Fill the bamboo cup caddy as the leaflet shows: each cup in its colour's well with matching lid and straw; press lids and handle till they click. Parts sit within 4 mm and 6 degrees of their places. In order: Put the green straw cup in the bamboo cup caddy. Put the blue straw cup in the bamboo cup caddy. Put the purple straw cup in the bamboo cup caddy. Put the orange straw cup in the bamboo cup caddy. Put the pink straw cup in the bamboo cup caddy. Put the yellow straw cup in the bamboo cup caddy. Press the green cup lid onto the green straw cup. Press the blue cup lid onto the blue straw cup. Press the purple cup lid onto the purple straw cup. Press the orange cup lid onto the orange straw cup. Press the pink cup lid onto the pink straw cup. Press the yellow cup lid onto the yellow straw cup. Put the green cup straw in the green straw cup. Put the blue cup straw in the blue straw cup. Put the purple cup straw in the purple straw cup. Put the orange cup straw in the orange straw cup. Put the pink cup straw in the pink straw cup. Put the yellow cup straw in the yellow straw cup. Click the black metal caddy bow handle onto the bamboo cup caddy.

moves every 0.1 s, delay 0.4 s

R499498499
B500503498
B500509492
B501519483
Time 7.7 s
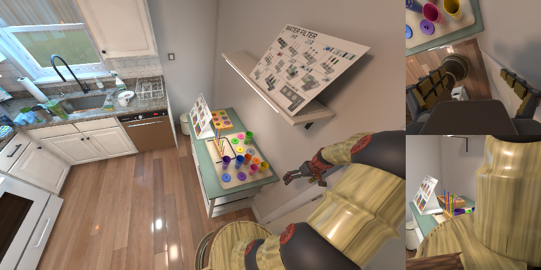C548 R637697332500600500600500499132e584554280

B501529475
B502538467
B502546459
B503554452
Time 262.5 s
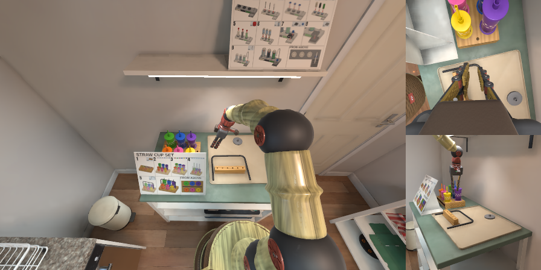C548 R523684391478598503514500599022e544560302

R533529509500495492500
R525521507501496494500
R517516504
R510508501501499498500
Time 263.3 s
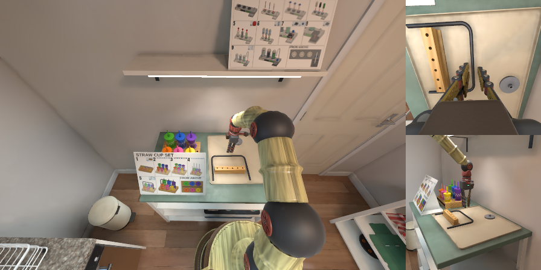C549 R549707398499600500499500600022e548572315

R497510498
R494522496
R494531495
R497529497
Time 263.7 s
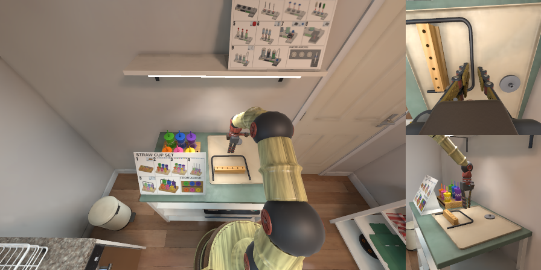C549 R549707398500600500499500600023e548572316

R499524498
R500519498
R501514499
R501511499
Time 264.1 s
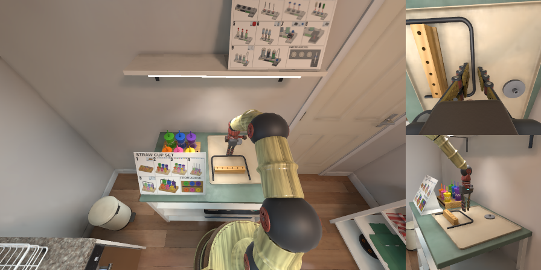C548 R548715398500600500499500600023e547576318

R501506499
hold
hold
R501501499
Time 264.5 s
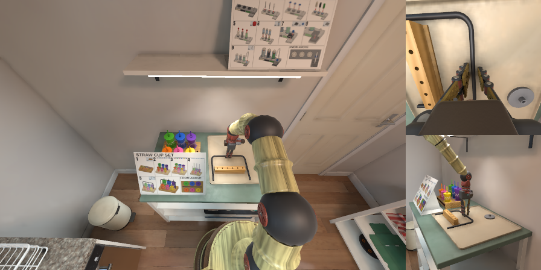C549 R547724397500600500499500600022e547581322

R501499499500500500490
R501498498500500500490
R501498498500500500490
hold
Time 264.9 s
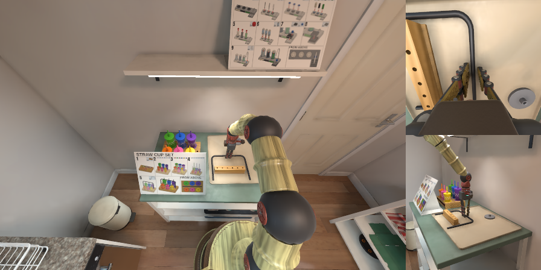C548 R547725398500600500499500600023e547582323

hold
hold
R500498499500500500494
hold
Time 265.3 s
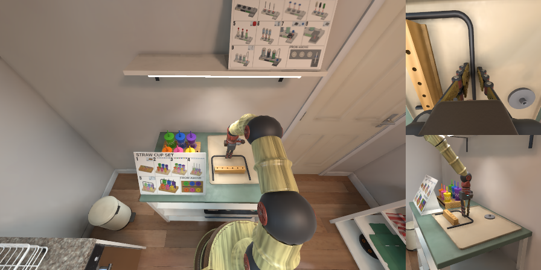C549 R547725397500600500499500600022e547581322

hold
R501499499
hold
hold
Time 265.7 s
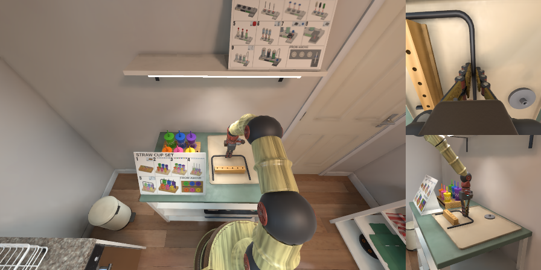C549 R547725397500600500499500600012e547581322

R501488498
R501476497
R501466496
R501465493
R501466491
R501467490
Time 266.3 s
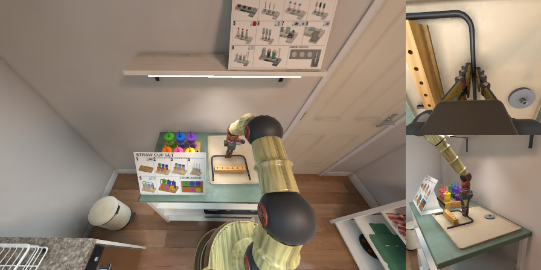C549 R547723396500600500499500600012e547581321

R501468487
R501468486
R501469484
R501470481
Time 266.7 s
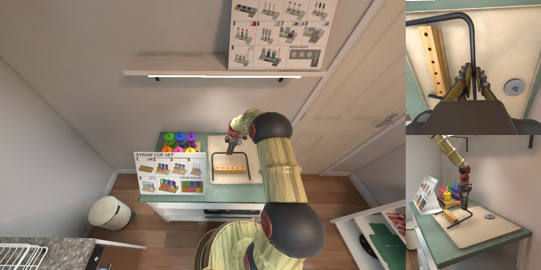C548 R547708394500600500499500600012e547570313

R501472479
R501474479
R501479481
R501484485
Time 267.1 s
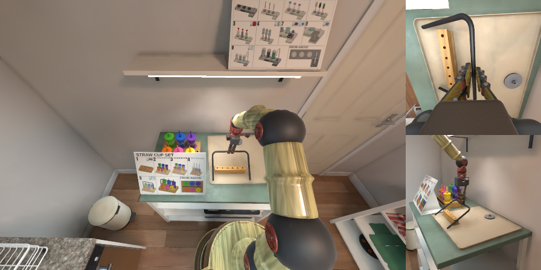C548 R547697389500600500499500600012e547564307

R501491491
hold
R501498499
R501498499500500500494
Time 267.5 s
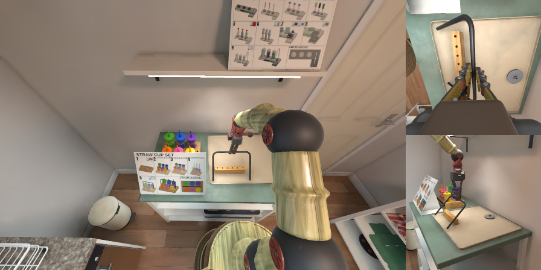C548 R547688381500600500499500600012e547556296

R501498498500500500494
R501498498500500500494
hold
hold
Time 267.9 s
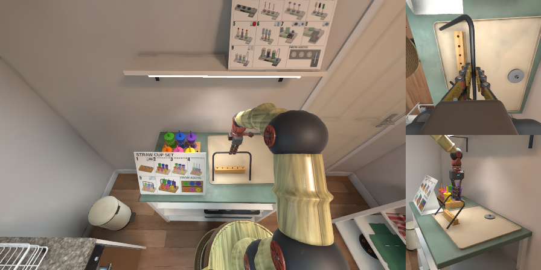C548 R547687380500600500499500600012e547556295

hold
hold
hold
hold
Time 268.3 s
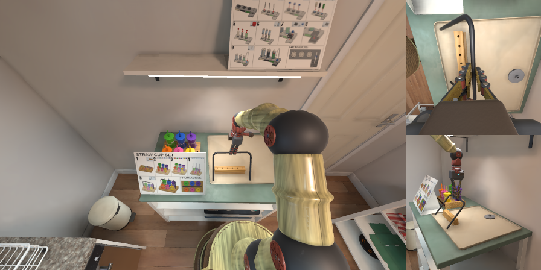C548 R547687380500600500499500600011e547556295

hold
R501483499
R501467500501500500500
R501449503504500500500
R500443505506501500500
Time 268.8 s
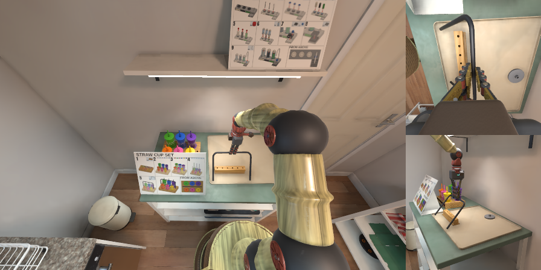C548 R547687380500600500499500600011e547556295

R498439511508501500495
R497452512507501500500
R499474508
hold
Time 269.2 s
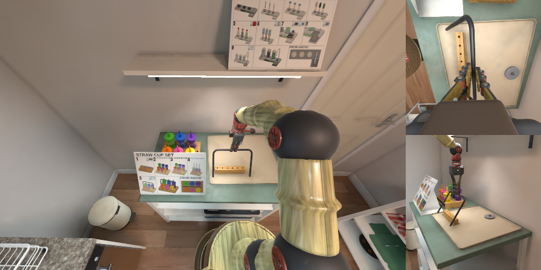C549 R547677380500600502499498600002e547551289

hold
hold
hold
R501511502500500500524
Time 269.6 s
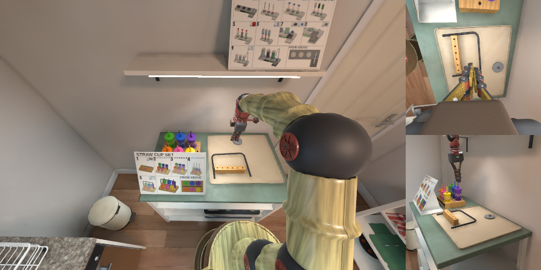C548 R546658385500599512500488599000e547546282

R501526508499499500500
R502542514497499500500
R502549518497498500500
R503552518497498500500
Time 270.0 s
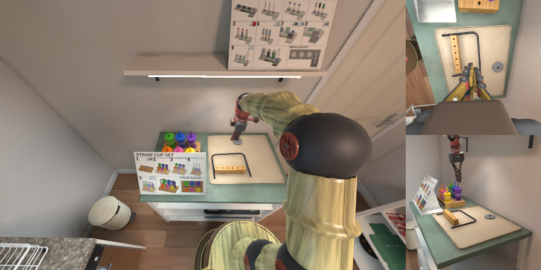C548 R546658385500599511500489599000e547546281

R502552516497498500500
R502550515497498500500
R502548514497498500500
R502542513
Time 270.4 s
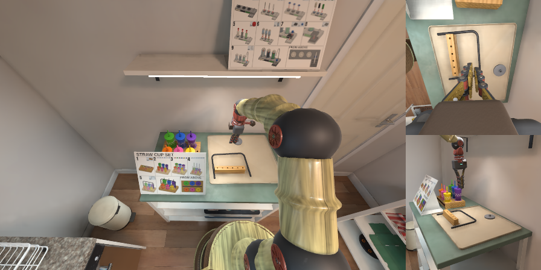C548 R547673390500600508498492600007e547552293

R502536512499499501500
R501526509
R501518505500499500500
R501508502
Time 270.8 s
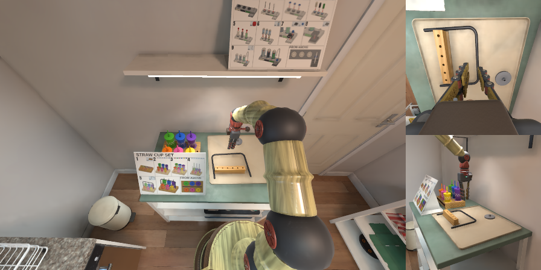C548 R547696397500600501495499600024e547567312

hold
hold
hold
hold
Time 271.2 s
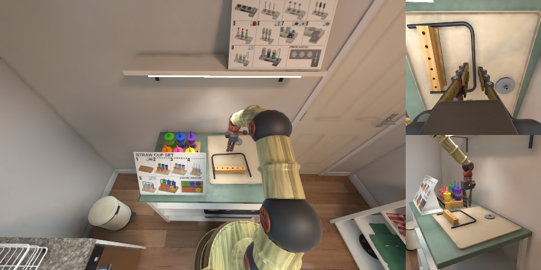C549 R547706401500600500494500600024e547572317

R500511500
R500523500
R500531499
R501529500
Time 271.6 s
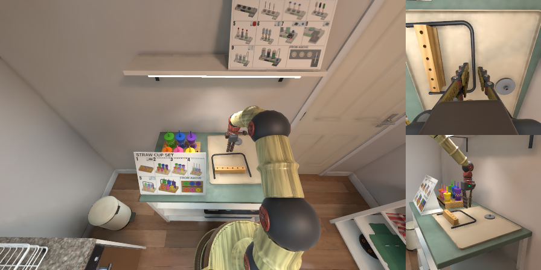C549 R547707401500600500494500600024e547573318

R501524498
R501518498
R501512499
R501510499
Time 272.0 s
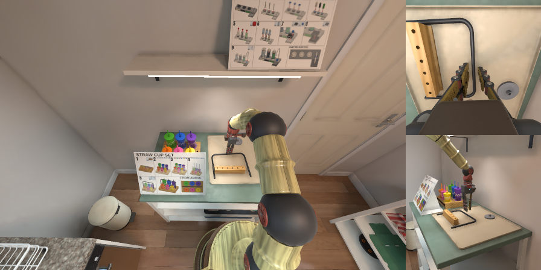C549 R547715402500600500494500600024e547577321

R501506499
R501503499
hold
hold
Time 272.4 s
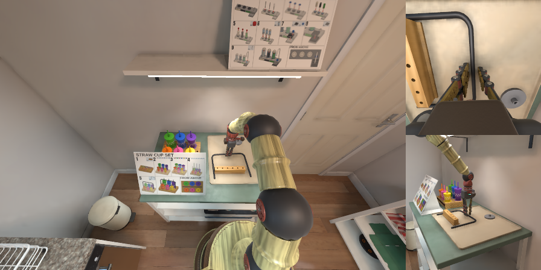C549 R547724401500600500494500600024e547583324

R501501499
R501499499500500500490
R501499499500500500490
R501499499500500500490
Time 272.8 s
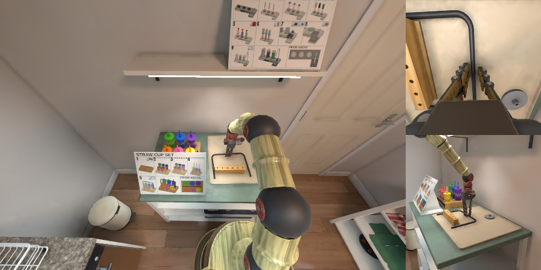C548 R547725402500600500494500600024e547583325

hold
R500498498500500500492
R500498498
hold
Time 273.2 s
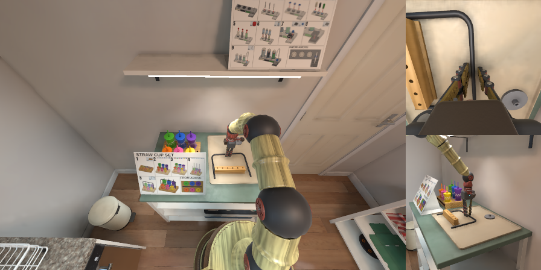C549 R547725402500600500494500600023e547583325

hold
R501499499
hold
hold
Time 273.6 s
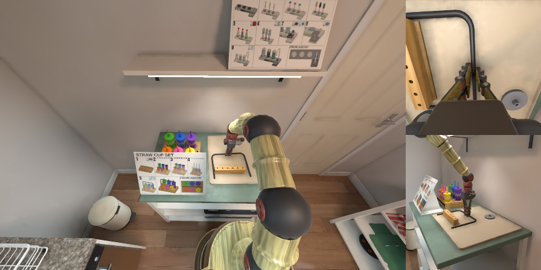C549 R547725401500600500494500600012e547583324

R501487498
R501476497
R501466496
R501465493
R502465492
R502466490
R502468487
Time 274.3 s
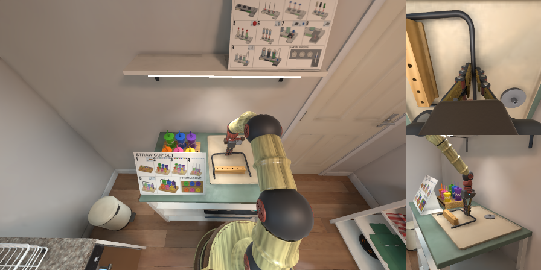C549 R547721401500600500494500600012e547580322

R501468485
R501469483
R502470481
R502472480
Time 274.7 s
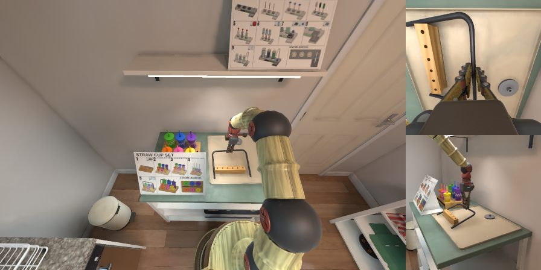C549 R548706398500600501494499600012e547569314

R502475479
R502479481
R502484484
R502490491
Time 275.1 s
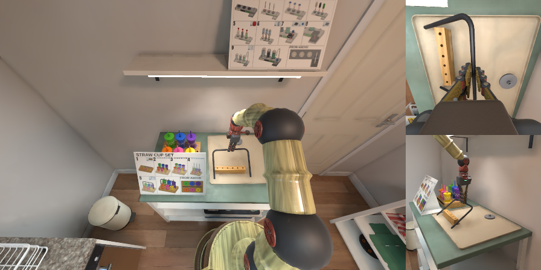C548 R548695391500600501494499600012e547561305

hold
hold
R501499499499500500494
R500498498500500500494
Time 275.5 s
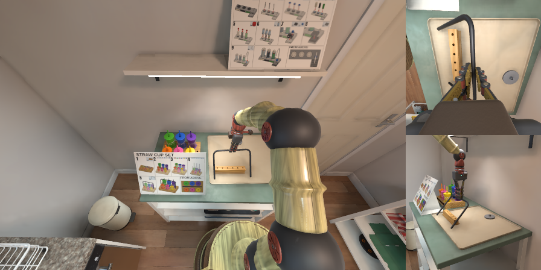C548 R548688385500600501494499600012e547557299

R500498498500500500494
hold
hold
hold
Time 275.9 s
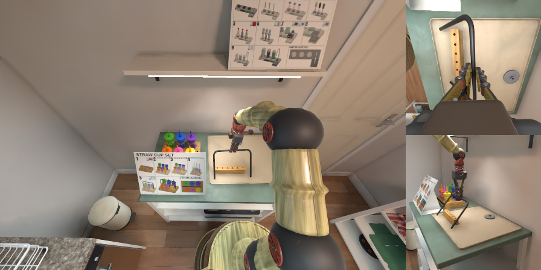C548 R548687384500600500494500600012e547557299

hold
hold
R501483499
R501467499501500500500
